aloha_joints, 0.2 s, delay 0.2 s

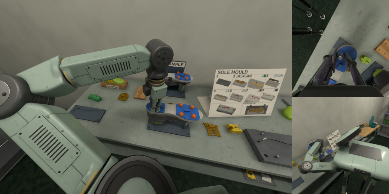R joints -52 112 63 130 56 95 -5, 514 -113 990, 0 0 -100, 98 19 0, 23. Torso joints 617. Base. Head -12 45. Camera 235 -17 1349, 69 -15 -71, -21 -98 0
[-0.912, 1.959, 1.097, 2.264, 0.970, 1.656, -0.093, 0.19, 0.617, 0.000, 0.000, 0.000, -0.208, 0.785]

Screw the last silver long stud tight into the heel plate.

[-0.872, 1.888, 1.074, 2.263, 1.002, 1.722, -0.245, 0.00, 0.617, 0.000, 0.000, 0.000, -0.211, 0.784]
